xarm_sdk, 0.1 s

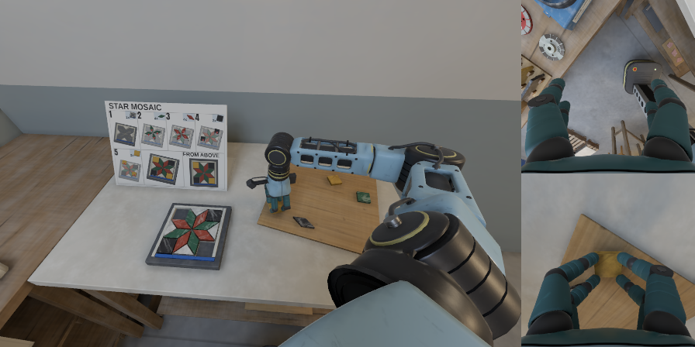R 404 -358 901, 0 0 -100, 89 -45 0, 23, tips 18 -20 130, 19 20 130, -19 19 130, -19 -20 130. L 353 440 1159, 0 0 -100, 0 -100 0, 112, tips 19 66 131, 19 -66 131, -19 -66 131, -19 66 131. Base. Head -40 44. Camera 116 -53 1443, 55 -46 -70, -64 -77 0
right.set_servo_cartesian([404.4, -358.4, 901.0, -179.9, 0.2, 63.1])
right.set_gripper_position(176)
right.move_thumb(18.4, -19.7, 130.0)
right.move_index(18.6, 19.7, 130.1)
right.move_middle(-18.6, 19.4, 130.3)
right.move_ring(-18.6, -19.8, 130.3)
left.set_servo_cartesian([352.9, 440.3, 1158.6, 180.0, 0.1, 0.0])
left.set_gripper_position(850)
left.move_thumb(18.6, 66.1, 131.0)
left.move_index(18.6, -66.1, 131.0)
left.move_middle(-18.6, -66.1, 131.0)
left.move_ring(-18.6, 66.1, 131.0)
base.move(0.0, 0.0, 0.0)
head.move(-39.7, 44.1)

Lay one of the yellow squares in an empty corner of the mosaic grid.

right.set_servo_cartesian([406.3, -332.0, 930.1, -179.8, 0.2, 60.5])
right.set_gripper_position(63)
right.move_thumb(18.4, -6.2, 125.0)
right.move_index(18.6, -1.8, 121.1)
right.move_middle(-18.6, -3.6, 120.4)
right.move_ring(-18.6, 2.7, 120.8)
left.set_servo_cartesian([352.9, 440.7, 1158.4, 180.0, 0.1, 0.0])
base.move(0.0, 0.1, 0.0)
